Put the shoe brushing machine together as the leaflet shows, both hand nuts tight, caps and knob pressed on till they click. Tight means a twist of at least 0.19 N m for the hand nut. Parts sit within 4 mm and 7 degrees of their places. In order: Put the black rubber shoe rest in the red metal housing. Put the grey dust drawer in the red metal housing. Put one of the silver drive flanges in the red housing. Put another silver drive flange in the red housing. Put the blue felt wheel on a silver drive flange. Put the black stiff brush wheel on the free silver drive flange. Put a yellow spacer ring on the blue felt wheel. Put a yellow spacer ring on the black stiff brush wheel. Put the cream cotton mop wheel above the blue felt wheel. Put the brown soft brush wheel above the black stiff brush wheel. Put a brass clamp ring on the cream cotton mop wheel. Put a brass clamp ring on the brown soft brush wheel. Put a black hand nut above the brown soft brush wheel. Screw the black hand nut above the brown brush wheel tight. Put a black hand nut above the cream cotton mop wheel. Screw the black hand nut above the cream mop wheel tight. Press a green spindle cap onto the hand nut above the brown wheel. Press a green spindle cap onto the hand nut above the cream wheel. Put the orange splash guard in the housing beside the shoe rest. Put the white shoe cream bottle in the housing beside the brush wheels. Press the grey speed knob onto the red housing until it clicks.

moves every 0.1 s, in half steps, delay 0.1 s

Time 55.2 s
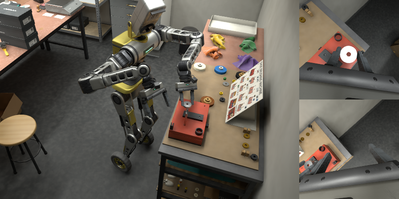C542 R522722472538582457426500433110e434702497 L564748511513582444403500477046e581700611

L504506481
L502510494
L500512500
L500512500
L500514500
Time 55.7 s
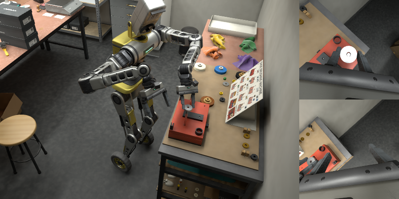C542 R523722472538582457426500433110e434702497 L564751508513582444403500477046e579703607

L500512500
L502508501
hold
hold
hold
L500524500
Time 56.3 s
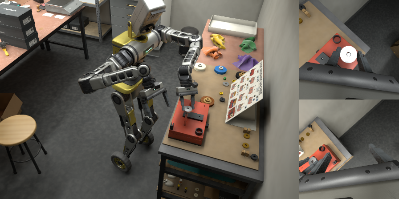C542 R522722472538582457426500433110e434702497 L564752508513582444403500477046e579703607

L500550500
L500566500
L500570500
L502574501e497530493
L502570501
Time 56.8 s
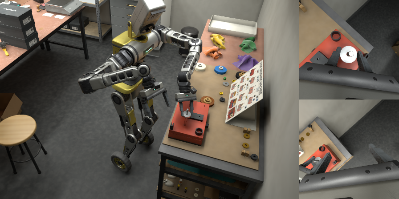C542 R522722472538582457426500433110e434702497 L564768508513582444403499477046e579711606

L502566501
L502560501
L500548500
L500532500
L502516501
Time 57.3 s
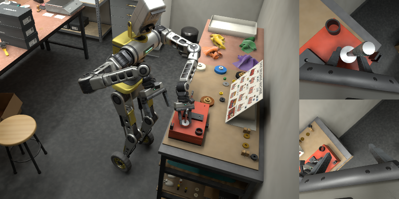C542 R522722472538582457426500433110e434702497 L564783508513582444403500477046e578719605

hold
hold
L502500501500500500515
hold
hold
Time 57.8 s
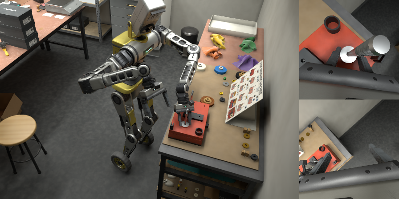C542 R523722472538582457426500433110e434702497 L564785508513582444403499477061e578720605

L498500499
L497496501
L495476514
L496452527
L502436536503498499500
L513430541503496499503
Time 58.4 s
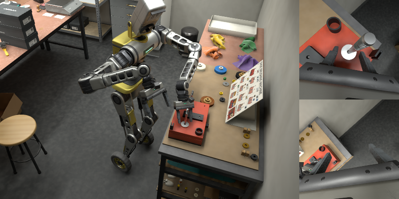C542 R523722472538582457426500433110e434702497 L564779511513582444403500477061e581716608

L534428546504496501500
L555428550506494502504
L565430554508492503500e529454557
L565434557508492503500e525456559
L568448564506492502500
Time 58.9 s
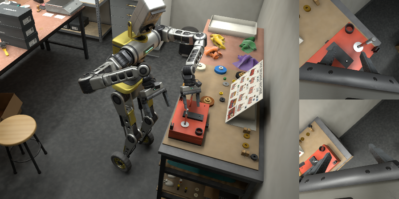C542 R523722472538582457426500433110e434702497 L576758525515584449404500471067e590701624

L569466572504490501500
L569488579503490502500
L567510583502492501500
L563528585500492500500
L561536584500492500500
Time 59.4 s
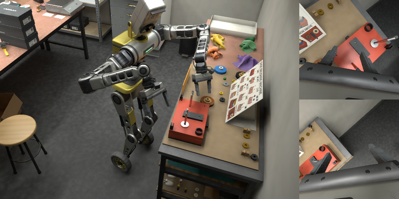C542 R522722472538582457426500433110e434702497 L593753544518586452407500464067e596700641

L560538583500492500500e509518582
L560538583498492499500e503516580
L559538584498492499500e498518584
L559538584500492500500
L558538581500492500500
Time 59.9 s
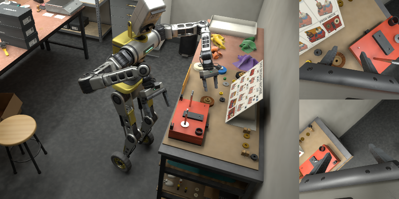C542 R523722472538582457426500433110e434702497 L611764569522585453410499457067e598707669

L559540584498490499500
L557538586498490499500
L556538585498490499500
L556538585498490499500e476514559
L556538587499488497500e476510552
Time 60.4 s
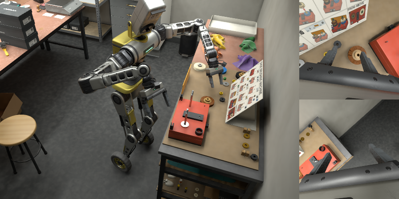C542 R522722472538582457426500433110e434702497 L625773590527584453414499450067e594712684

L556538587499488497500e476512549
L555538586498488499500e477512545
L555538586498488499500
L555538586498488499500
L555538586498488499500
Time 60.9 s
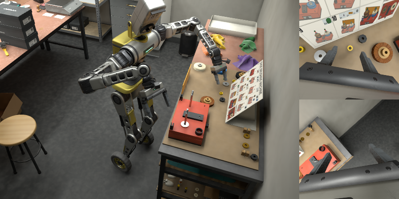C542 R522722472538582457426500433110e434702497 L642785616533583456420500440067e586716699

L552536582497488498500
L543530568498490499500
L532522552498494499500
L518510527
L506504509501498498500
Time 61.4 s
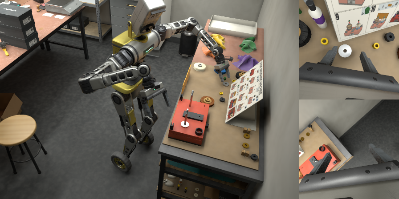C542 R523722472538582457426500433110e434702497 L653793634538582457425499433067e584719702

L500500500
hold
L501502498
L503516495
L507532490
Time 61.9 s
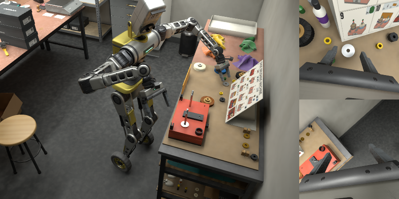C542 R522722472538582457426500433110e434702497 L654794635539582458426500433067e584719701

L508534488
L507530490
L507526493
L506524495
L502514497e508500488
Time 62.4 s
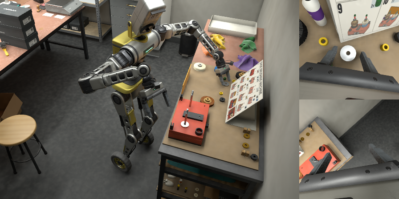C542 R522722472538582457426500433110e434702497 L656802632539582458426500433067e587722696

hold
hold
hold
L502500501500500500460
L500500500500500500460
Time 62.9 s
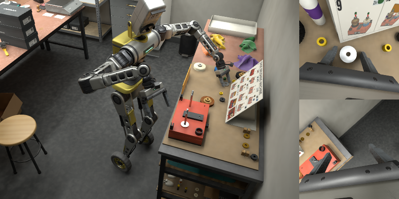C542 R523722472538582457426500433110e434702497 L656803632539582458426500433067e588722696

L500500500500500500460
L500500500500500500490
L500496500500500500490
L498470499500500500490
L493444495
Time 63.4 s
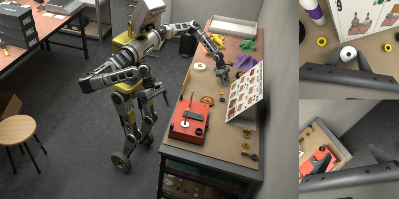C542 R523722472538582457426500433110e434702497 L656801632539582458426500433046e587721697

L473436476
L450442456
L435450443
L425458436
L423460435
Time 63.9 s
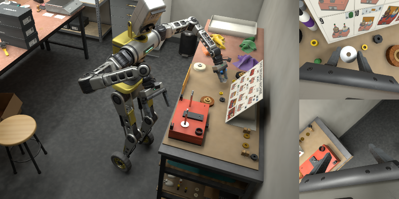C542 R522722472538582457426500433110e434702497 L642786620539582458426501433046e585716701

L423460435
L422460434e515488481
L422460434e518484471
L423462435e522486464
L423462435e525486457
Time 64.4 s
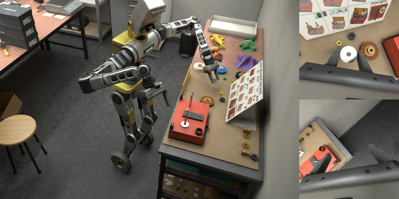C542 R522722472538582457426500433110e434702497 L623776604539582458426500433046e587714697

L425460433499498502500
L423460435
L423460435
L423460435
L423460432e522470408
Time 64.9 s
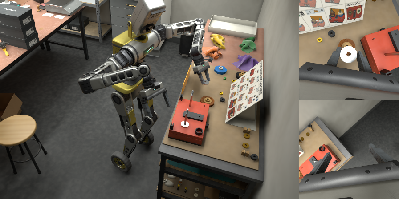C542 R523722472538582457426500433110e434702497 L600764585539582458427500432046e596709677

L425460433e515468401
L423460435e508468401
L422460437500500500500e500468398
L423460435e491466397
L427462437
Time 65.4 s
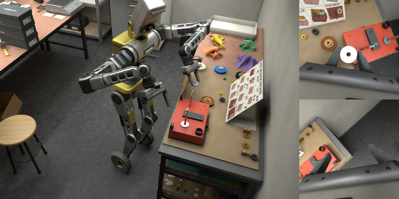C542 R523722472538582457426500433110e434702497 L579753567539582458427500432046e597700649

L439468448
L456476462
L478488480
L493496493
hold
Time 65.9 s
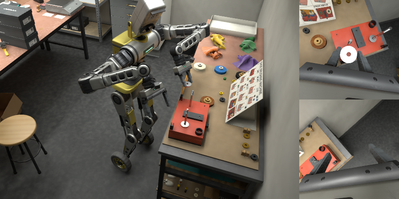C542 R523722472538582457426500433110e434702497 L569747558539582458427500432046e594696636

hold
L519500484
L536502466500498500500
L540504460
L535504463
L520506478
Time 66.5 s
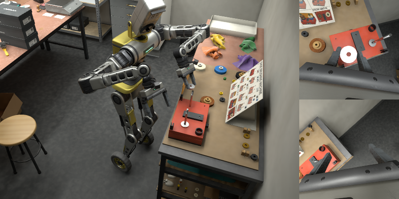C542 R523722472538582457426500433110e434702497 L576748551539582459427500431046e594698634

L507510493
L500514500
L499514502
L500512500
L500512500
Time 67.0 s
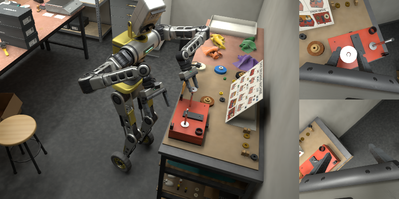C542 R523722472538582457426500433110e434702497 L577751549539582458427500431046e594700633

hold
hold
hold
L500524500
L500550500e500516493
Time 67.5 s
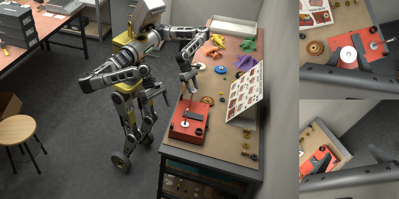C542 R522722472538582457426500433110e434702497 L577753549539582458427500431046e594702633

L500564500e500524490
L500568500e501534491
L500574500e501542491
L500572500
L500568500
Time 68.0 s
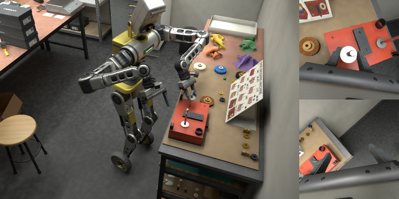C542 R523722472538582457426500433110e434702497 L577769549539582458427500431046e594709631

L500560500
L500546500
L500532500
L501516503
hold
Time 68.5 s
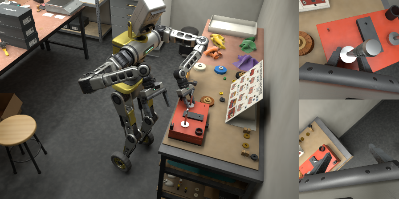C542 R523722472538582457426500433110e434702497 L577784549539582458427500431046e594718629

hold
L500502500500500500515
hold
hold
hold
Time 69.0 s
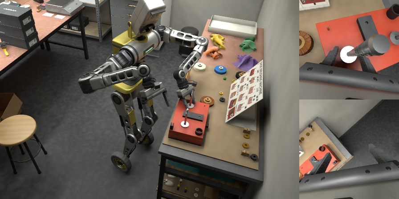C542 R523722472538582457426500433110e434702497 L577785549539582458427500431061e594719630

L499494502
L490474510
L484454523
L486450541502496501500e509464526
L497460561502492501497e512464540
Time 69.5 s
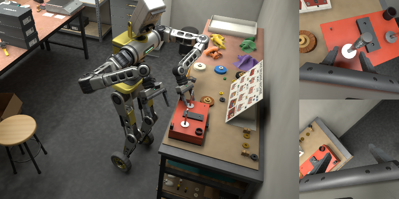C542 R522722472538582457426500433110e434702497 L575778553539582458428500431061e595716631

L516482582502488501500
L529504598502484501500
L537514605502482501500
L538516604502480501500e509504596
L542516602503480499500e502502599
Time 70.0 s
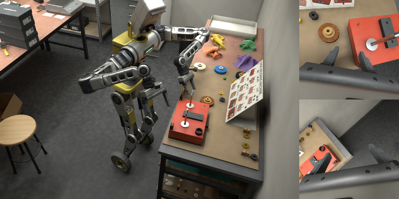C542 R523722472538582457426500433110e434703497 L581776577544583464437499422058e599712650

L547514601503478499497e493506602
L554514598502476501500e483508602
L560512593500474500500e477500601
L564512590501472498500
L568512588501470498500
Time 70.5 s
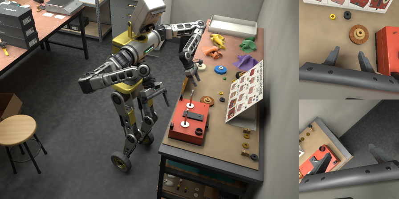C542 R523722472538582457426500433110e434702497 L596780604550583475456500410055e596713679

L572512586501468498500
L572512586499468497500
L571510588498470499500
L571508588500472500500e460500558
L569508587501472498500e464498545
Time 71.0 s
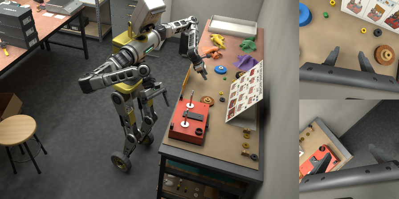C542 R522722472538582457426500433110e434702497 L617783631556582492487500401055e583715703

L566508587501472498500e466502539
L565510589500474500500e465504537
L565508589500474500500e470502530
L564506590501476498500
L564506590501476498500
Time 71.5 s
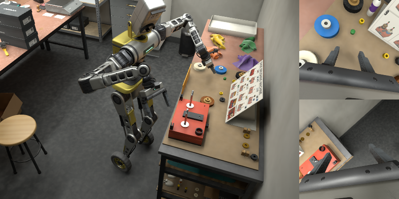C542 R522722472538582457426500433110e434702497 L633785652557582505509500400055e576716711

L562508589500476500500
L560508585500478500500
L552504570500482500500
L537502552501486498500
L520502528
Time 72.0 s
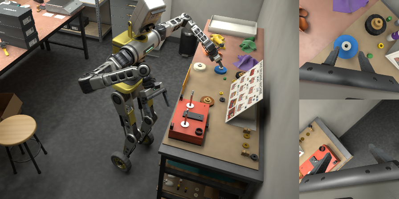C542 R523722472538582457426500433110e434702497 L650787675554582517530500405055e572716714

hold
L500498500500500500500
hold
L500500500
L503504499
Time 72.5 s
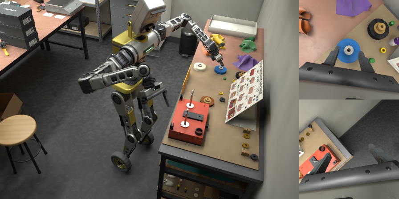C542 R522722472538582457426500433110e434702497 L651787677555582518530500405055e572716714

L507518500
L513532502
L515536503498500499500
L513534502
L511530502
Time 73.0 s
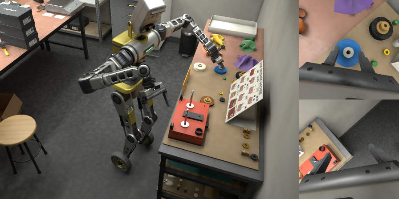C542 R523722472538582457426500433110e434702497 L654794677555582517530499405055e576717711

L508524503
L503514502
hold
hold
L500500500500500500460
L500500500500500500460
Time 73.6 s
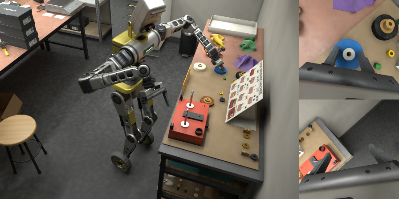C542 R522722472538582457426500433110e434702497 L655798677555582517530499405055e577718710

L500500500500500500460
L500500500500500500490
L500494500500500500490
L496472495500502500490
L490448486
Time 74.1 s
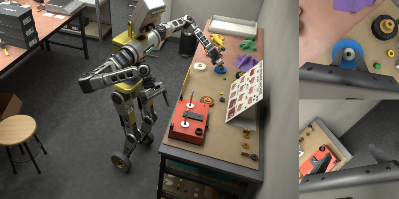C542 R523722472538582457426500433110e434702497 L655797677555582517530500405033e577718710

L470444460500508500500
L451452434500516500500
L441460420502518501500
L438464418501518503500
L439464416499518502500
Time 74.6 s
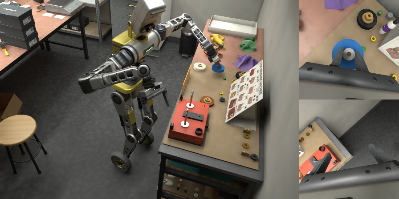C542 R523722472538582457426500433110e434702497 L642783660556582510517500401033e574716713

Re502500501 L438464418500518500500e514490487
L436464417500520500500e521488480
L437464415500520500500e525488474
L436466417499518502500e531488466
L436466417499518502500e536484459
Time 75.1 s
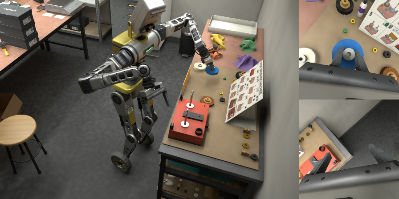C542 R523722472538582457426500433110e434702497 L624773638557582500500500400033e579713707

L436466417499520502500e539480451
L436466417502522501500
L436466417502522501500
L436468417500520500500
L435468418499520502500e536472420
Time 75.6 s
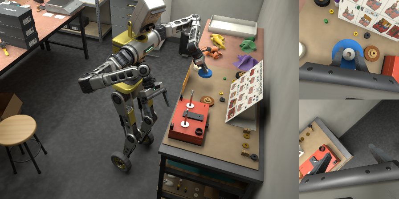C542 R523722472538582457426500433110e434702497 L606763615556582489480500402033e591708691

L433466417499522502500e531466417
L433464417500524500500e525466411
L433466417500524500500e521470410
L435468418500526500500e510468408
L433468417500528500500e504466410
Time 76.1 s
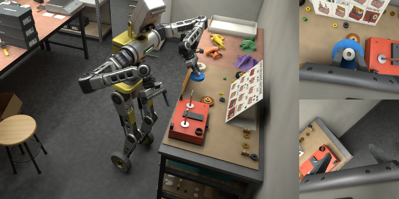C542 R523722472538582457426500433110e434702497 L588754592552583477459500409033e597699666

L430466418498530499500e498470416
L432464419497532501500e490474420
L431464421498532499500e487476423
L434466423498532499500e484478428
L445472435498528499500e484484443
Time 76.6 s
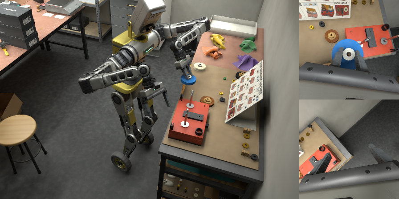C542 R523722472538582457426500433110e434702497 L569745570543582462434500425033e594691643

L460480453500520500500e487488459
L478490475500510500500
L493496493
hold
hold
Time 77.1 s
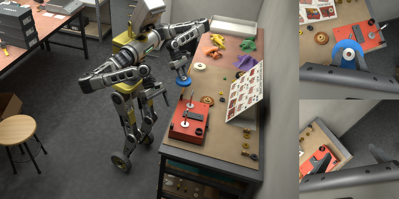C542 R523722472538582457426500433110e434702497 L563742564540582459427500431033e592689637

L514500487
L527500472
L533502467
L534502465497502501500
L534500465
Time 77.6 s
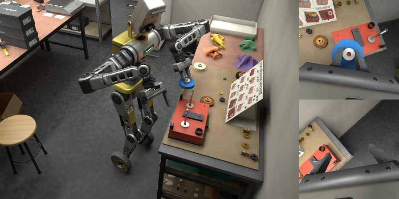C542 R523722472538582457426500433110e434702497 L569742558540582459427500431033e592691637

L534500465
L530500467
L527500472
L516504484
L503510495500500500500
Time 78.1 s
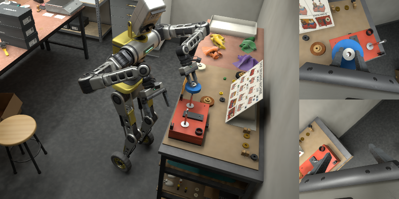C542 R523722472538582457426500433110e434702497 L577742549539582458427499432033e593694635

L500512500
L500514500
L500514500
L500512500
hold
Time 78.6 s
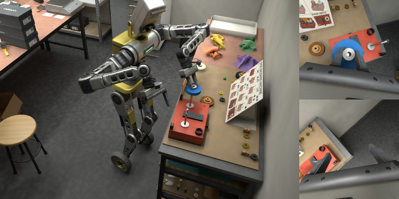C542 R523722472538582457426500433110e434702497 L577746549539582458427500432033e593696634

hold
hold
L500522500e499504497
L500546500
L500560500
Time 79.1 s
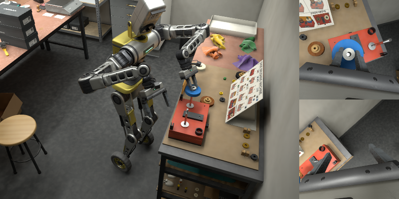C542 R522722472538582457426500433110e434702497 L577752549539582458427500432033e593698633

L499564502
L497566501
L500566500
L500562500
L500554500e498526489
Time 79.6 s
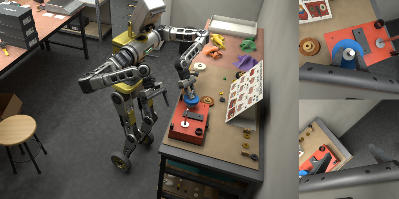C542 R523722472538582457426500433110e434702497 L577769549539582458427499432033e594708631

L500542500
L500530500
L500516500
hold
hold
